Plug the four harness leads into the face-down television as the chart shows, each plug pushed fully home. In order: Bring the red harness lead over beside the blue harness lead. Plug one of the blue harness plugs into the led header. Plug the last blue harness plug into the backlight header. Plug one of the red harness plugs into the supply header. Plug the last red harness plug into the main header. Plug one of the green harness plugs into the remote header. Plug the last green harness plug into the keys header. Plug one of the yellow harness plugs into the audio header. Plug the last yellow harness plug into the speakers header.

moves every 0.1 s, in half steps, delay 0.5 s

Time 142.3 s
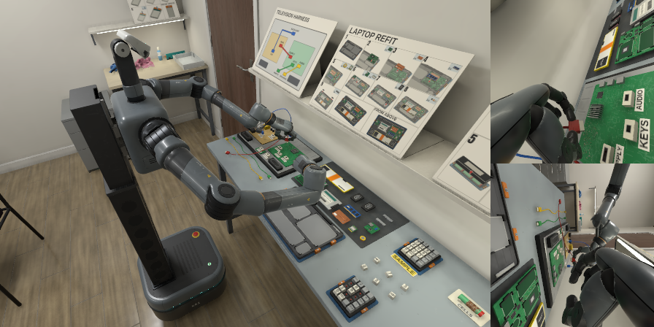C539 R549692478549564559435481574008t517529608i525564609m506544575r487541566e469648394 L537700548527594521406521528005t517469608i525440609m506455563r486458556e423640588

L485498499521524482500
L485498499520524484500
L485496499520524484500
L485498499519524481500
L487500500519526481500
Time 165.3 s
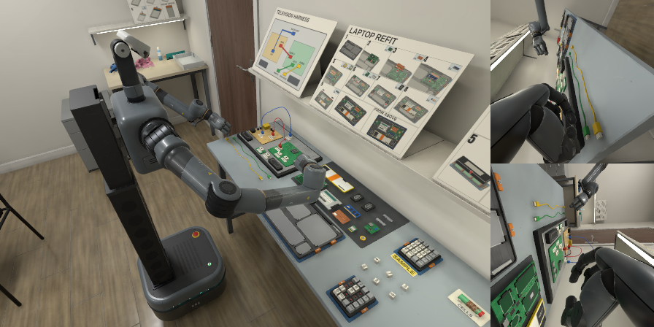C539 R551692479551564557439481576010t517528608i526565609m506544575r487540566e470645394 L459712587555579526441515579000t517462607i525446609m506456575r487460566e342638608

L471502486t504484490i499516488m500500497r500500497
L468500482t505480486i499519484m500500497r500500497
L468500482t505480487i499518485m500500497r500500497
L467500484t504486492i499512491m500500497r500500497
L469498485t504493497i499506496m500500497r500500497
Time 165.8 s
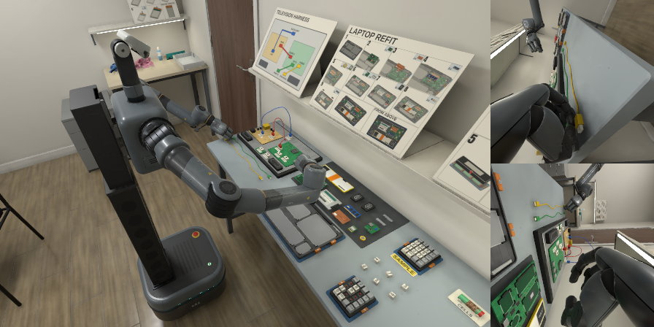C539 R551691479551564557439481576010t517528608i526565609m506544575r487540566e470645394 L458719587555579525441516579000t517460608i524449609m506456575r487460566e342644607

L482492490t505495498i500505497m500500497r500499498
L499484497t505493498i500506496m500500499
L525478509t505490495i499509493
L545478516t504493497i499506496
L560488521t504496498i500504497r500500501
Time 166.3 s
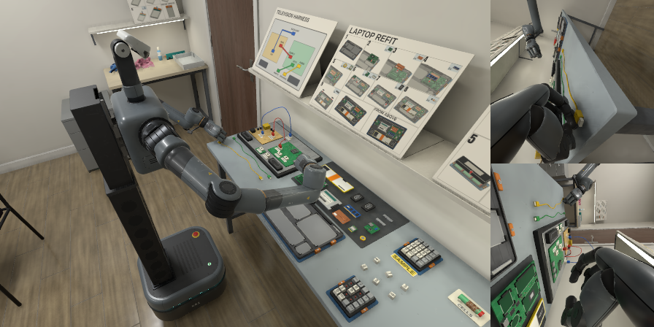C539 R551691479551564557439480576010t517528608i526565609m506544575r487540566e470645394 L450719582555579526441515579000t514456605i524453607m506456569r487460561e334644603

L565498525t504495498m500500501
L568500524t504492496i499507495r500500501
L563502520t504489494i499510493
L543514515t504490495i499509494m500500499
L521524507t504494497i500506496
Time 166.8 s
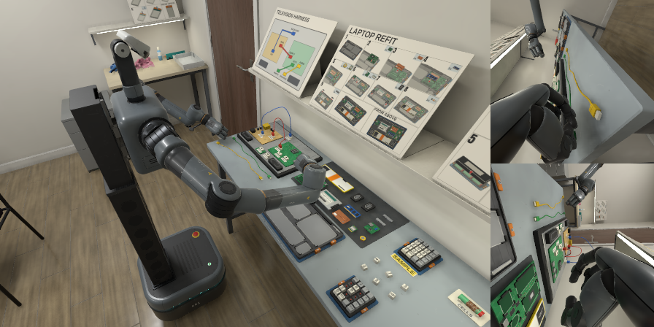C539 R551691479551564557439481576010t517528608i526565609m506544575r487540566e470645394 L455714584555579526441515579000t514457606i524452608m506456568r487459560e337640605

L499522497t504498499i500503498m500500501
L482512492t504496498i499505497
L475508487t505490495i499510494m500500501
L472502484t505489494i499510493m500500499r500500499
L473502486t504493497i500506496
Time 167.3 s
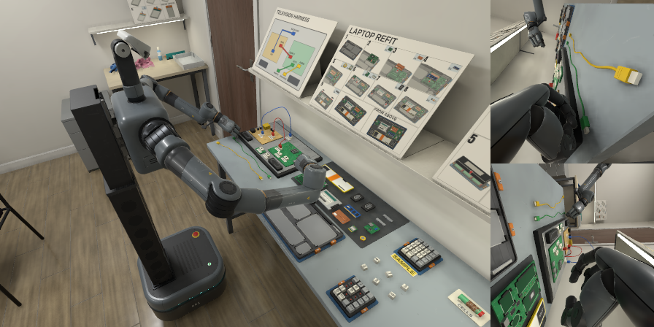C539 R551692479551564557439481577010t517528608i526565609m506544575r487540566e470645393 L470717589555580525441515579000t514456606i524452608m506456568r487459561e352642610

L480496491t503500500i500500499m500500501r500500501
L492474497t504499500i500501499m500500502r500500502
L504450501t504491496i499508495
L506450502t506484490i499515489m500500499r500500499
L502460501t504489494i499510493m500500497
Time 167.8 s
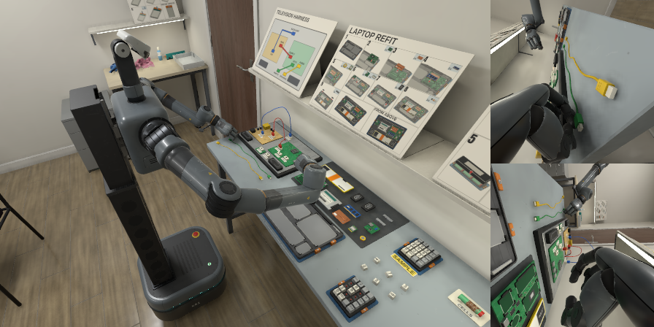C539 R551692479551564557439480576010t517528608i526565609m506544575r487540566e470645394 L465719586555579525441516579000t514456606i524452608m506456568r487459560e348645608

L500478500t503503501i500498501m500500499r500500499
Lm500500503r500500502
Lt505496498i500504497m500500504r500501503
Lt506482489i499516487m500500501r500500501
Li499516488m500500497r500499498
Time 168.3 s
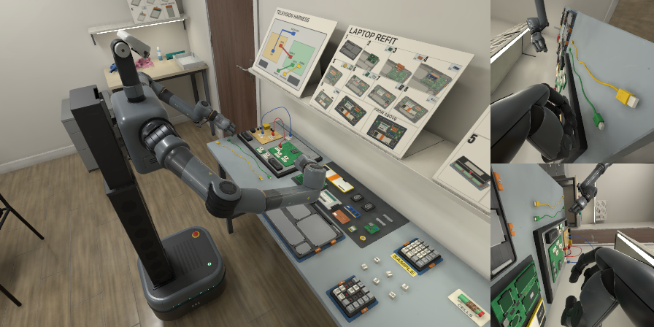C539 R551692479551564557439480576010t517528608i526565609m506544575r487540566e470645394 L464710586555579526441515579000t514455605i524453607m506456569r487459561e347637610

Lt504493497i500506496r500500497
Lt503504503i500496502m500500499r500501500
Lt504505504m500500503r500501503
Lm500500505r500500504
Lt505496498i500505497m500500503
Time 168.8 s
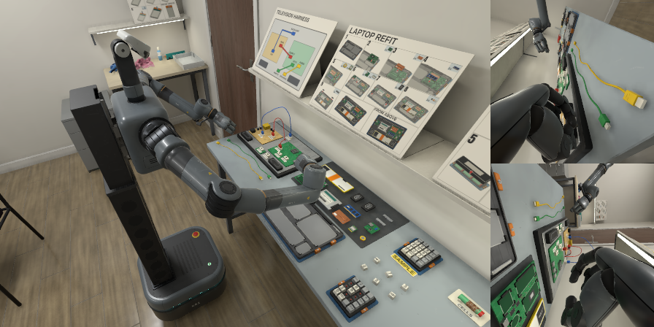C539 R551692479551564557439481576010t517528608i526565609m506544575r487540566e470645394 L464708586555579526441515579000t514455605i524453607m506456571r487459563e347635610

Lt504494497i499507496m500500499r500499500
Lt504498499i500502498r500500498
Lt503503501i500498501m500500501r500501500
Lr500501502
Lt504496498i499505497r500500502
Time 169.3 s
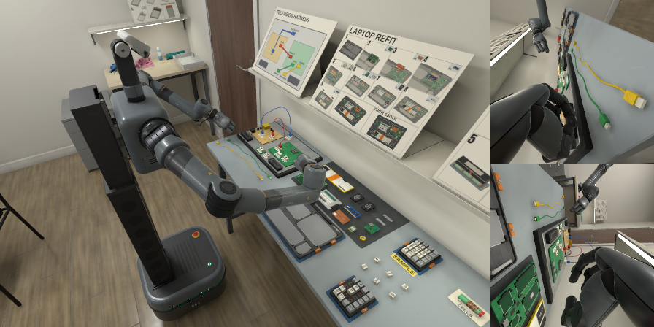C539 R551692479551564557439481576010t517528608i526565609m506544575r487540566e470645394 L464708586555579526441515579000t514456607i524450608m506456572r487460564e347635610

Lt505489494i499511493m500500499r500499499
Lt504492496i499507495m500500497r500500497
Lt503502502i500498501m500500498r500500498
Lm500500501r500500501
Lm500500503r500500503
Lt504497499i500503498
